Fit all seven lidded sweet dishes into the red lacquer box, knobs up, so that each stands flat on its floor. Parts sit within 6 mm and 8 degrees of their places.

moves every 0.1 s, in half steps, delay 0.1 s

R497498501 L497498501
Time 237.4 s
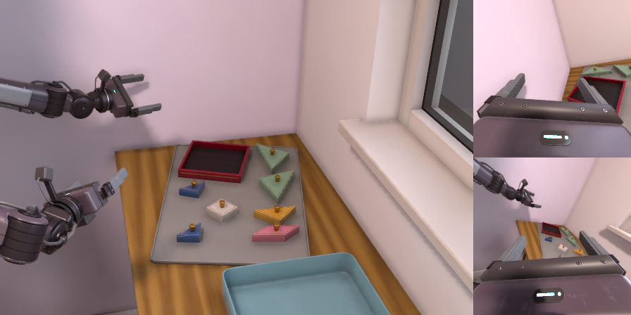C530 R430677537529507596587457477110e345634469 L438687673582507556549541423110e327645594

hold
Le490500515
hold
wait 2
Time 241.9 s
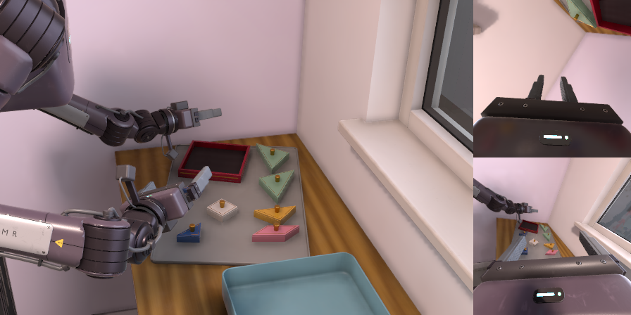C530 R474656504529507595587457477110e383629438 L486687641583507556444523580033e365642594

L498500499582508555500
L498498499582508555500
L497498501583506553500
L497498501583506553500
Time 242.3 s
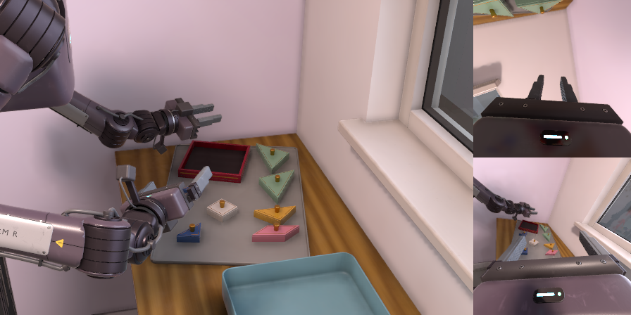C530 R474656504529507595587457477110e383629438 L486687641583507556455450573033e366640602

L498498499582508555500
L498498499583508556500e514488542
L498498499583506556500
L500498500582506555500
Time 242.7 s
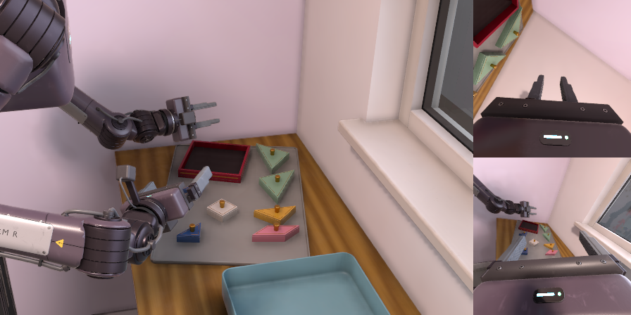C530 R474656504529507595587457477110e383629438 L486687641583507556485407533033e368638609

L498498499582506555500
L498500499583508556500
L498500499583508556500
L498498499580506554500
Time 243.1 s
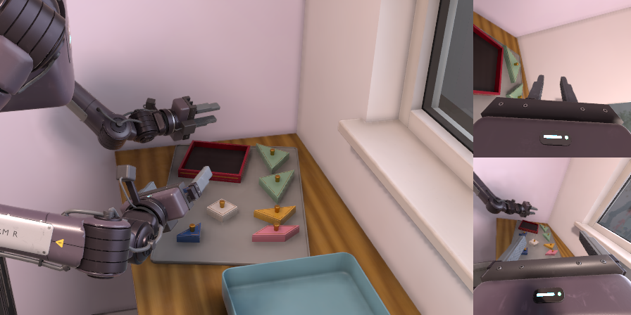C530 R474656504529507595587457477110e383629438 L486687641583507556532412464033e372636616

L498498499576506550500
L498498499570506547500
L498498499561506539500
L498498499548504533500
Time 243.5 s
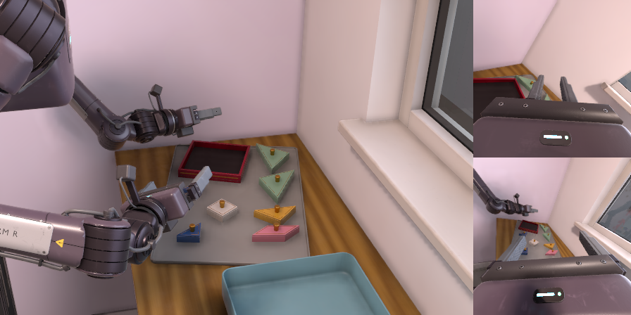C530 R474656504529507595587457477110e383629438 L486687641583507556553458426033e375635620

L501498498532504524500
L506496497521508520500
L518494496512512524500
L531492494505516528500
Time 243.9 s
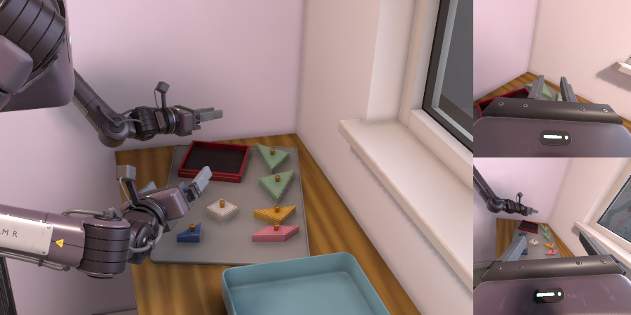C530 R474656504529507595587457477110e383629438 L487687641584511553554481418033e376633622

L538490493502520530500
L540488492502522530500
L540486492504522531500
L539488491502524530500
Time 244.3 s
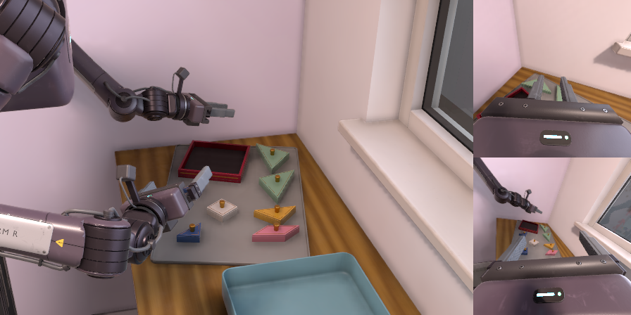C530 R474656504529507595587457477110e383629438 L496685639586529541544495411033e377624632

L539488491500526530500
L539488491501526528500
L539486491501526528500
L537486490501526528500
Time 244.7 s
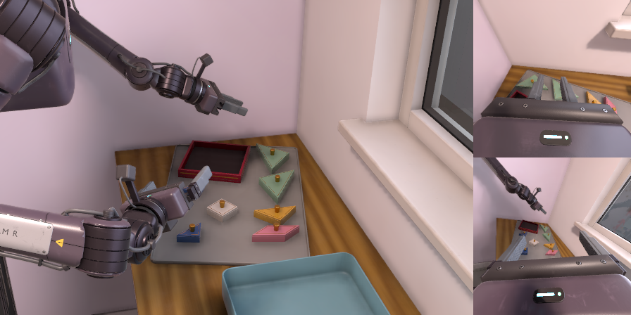C530 R474656504529507595587457477110e383629438 L505683638584548526527504404033e381615640

L535486489499528527500
L537488490498528524500
L536488492498528524500
L535486489496530525500
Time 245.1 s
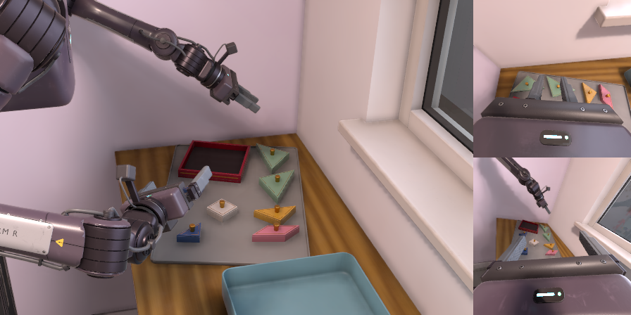C530 R474656504529507595587457477110e382629438 L515680636576565507503507400033e391611644

L535484489495530522500
L533486488495528522500
L529488488495528522500
L526488489495526518500
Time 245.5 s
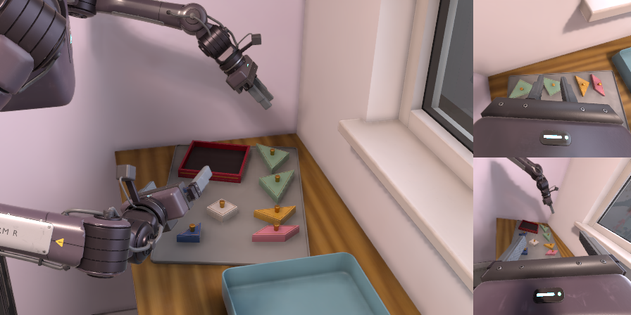C530 R474656504529507595587457477110e382629438 L522677635565575491483503402033e401611644

L515490492498520512500
L506494494501514507500
L499496497
R496498498 L498498499500502500500
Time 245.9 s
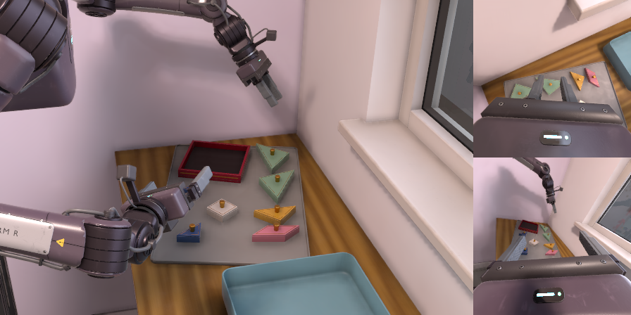C530 R474656504529507595587457477110e382629438 L526676634557580481469500405033e412609642

hold
hold
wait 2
L497498496
R497498496
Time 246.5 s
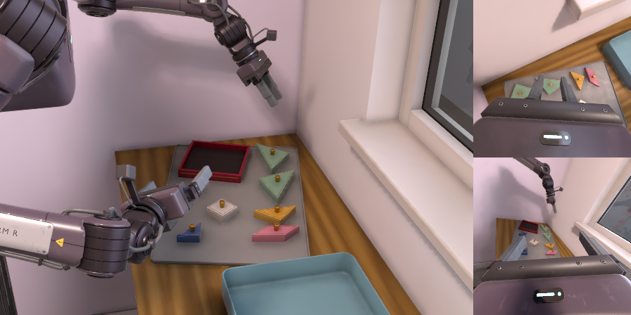C530 R474656504529507595587457477110e382629438 L526676634557580481469499405033e412609642

hold
hold
L496498498
hold
R496502498 L498500499
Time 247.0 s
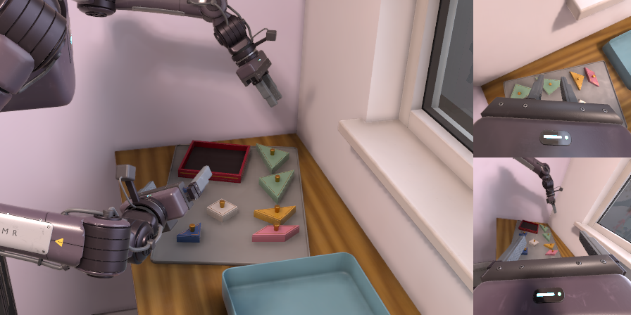C530 R474656504529507595587457477110e382629438 L525676633557580481469499405033e412609642

R496510498e502512501 L498508499e503508499
R498522499e502524501 L499518497e503522499
R499530497e503536499 L499530497e503534499
R499540497e503542499 L499540497e503540499
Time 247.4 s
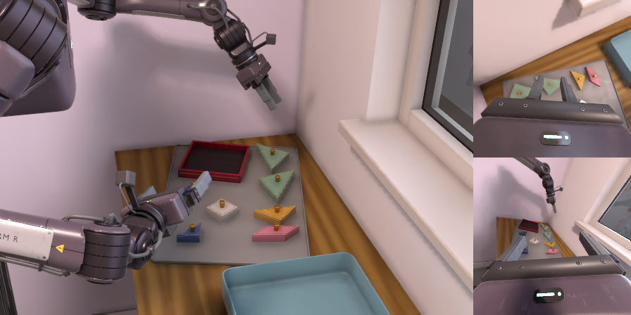C530 R474660504529507595587457477110e382631438 L526679633557580481469500405033e412612642

R498548499e504544500 L498548499e504544497
R498548499e504542500 L498544499e504542497
R498540499e503540499 L496538498e503540499
R498538499e503540499 L498536499e503540499
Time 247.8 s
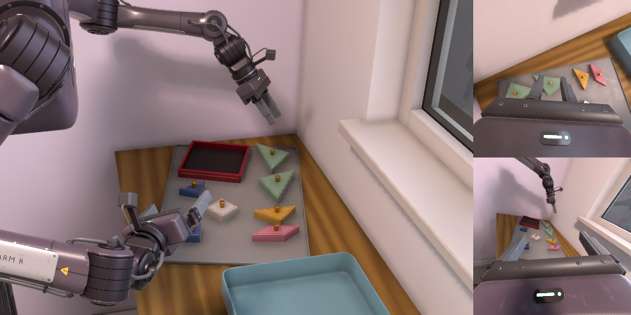C530 R474670504529507595587457477110e383640438 L526689633557580481469499405033e412621642

R497540496e503542499 L498538499e503540499
R499540497e502542501 L499538497e503542499
R498536499e502542501 L498536499e503542499
R498538499e502542501 L498538499e503542499
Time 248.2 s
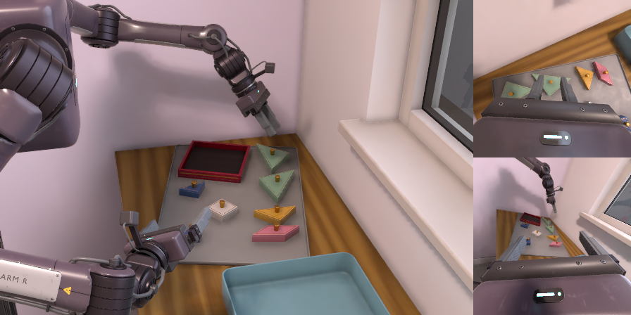C530 R474680504529507595587457477110e383652438 L526700633557580481469499405033e412632642

R499540497e503542499 L498538499e503540499
R498540499e503542499 L499540497e503540499
R498538499e502542501 L499538497e503540499
R498538499e502542501 L496536498e503542499
